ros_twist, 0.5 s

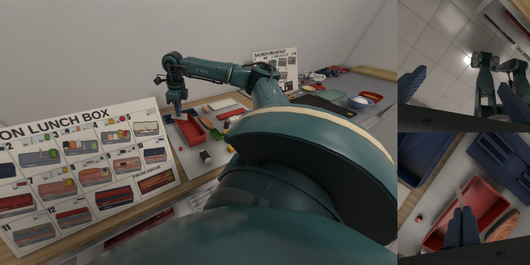R 455 -416 110, 1 0 -100, 43 -90 0, 2. L 273 331 223, 0 0 -100, 0 -100 0, 110. Base. Head -53 42. Camera 80 -67 445, 45 -59 -67, -80 -60 0

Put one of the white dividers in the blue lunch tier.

right_twist: {linear: {x: 0.151, y: 0.149, z: -0.022}, angular: {x: 0.01, y: -0.01, z: 0.51}}
right_gripper: {position: 0.000}
left_twist: {linear: {x: 0.000, y: 0.000, z: 0.000}, angular: {x: 0.00, y: 0.00, z: 0.00}}
left_gripper: {position: 0.110}
cmd_vel: {linear: {x: 0.000, y: 0.000}, angular: {z: 0.000}}
head: {pan: 0.00, tilt: 0.00}
